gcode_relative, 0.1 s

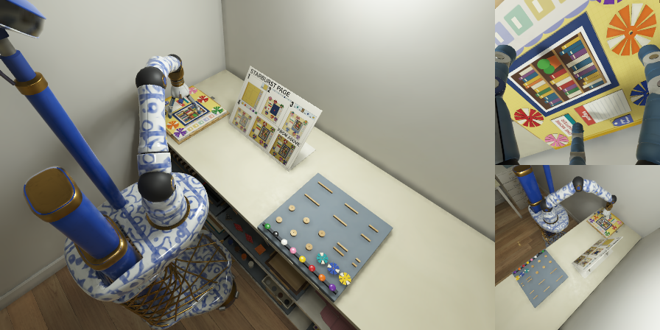R 439 444 68, 0 0 -100, -49 87 0, 142, tips 0 -82 146, 71 41 147, -71 41 147. Base. Camera -65 -560 983, 42 45 -79, 73 -69 0

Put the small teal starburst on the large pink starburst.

G91 G1 X-0.7 Y-11.7 Z0.0 A0.0 B0.0 C-0.5 S135.2
M100 (thumb) 0.0 5.7 -0.1
M100 (index) -5.0 -3.0 0.0
M100 (middle) 5.0 -2.0 0.0
